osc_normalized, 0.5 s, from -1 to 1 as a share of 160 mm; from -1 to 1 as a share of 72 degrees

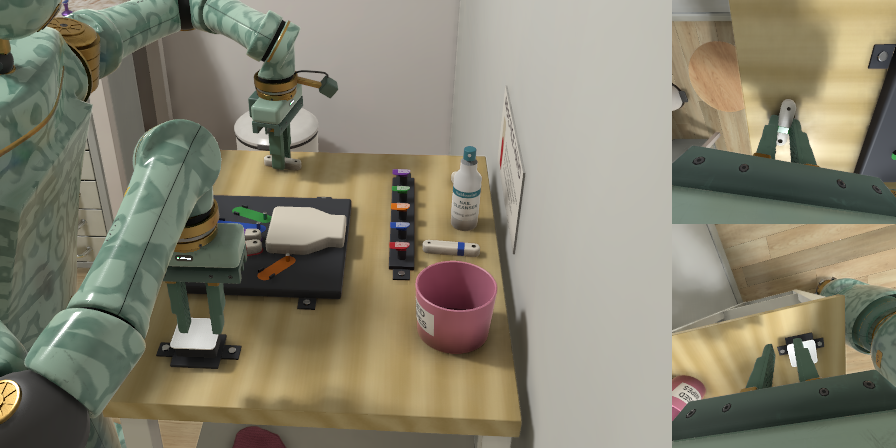R 424 -198 102, 1 1 -100, -100 0 -1, 27. L 444 316 16, 1 0 -100, -23 -97 0, 17. Base. Camera 638 -901 725, -7 82 -57, 100 7 -2

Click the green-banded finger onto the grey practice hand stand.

[0.000, 0.000, 0.000, 0.000, 0.000, 0.000, 0.51, -0.005, -0.020, 0.174, 0.000, 0.000, 0.052, 0.82, 0.000, 0.000, 0.000]
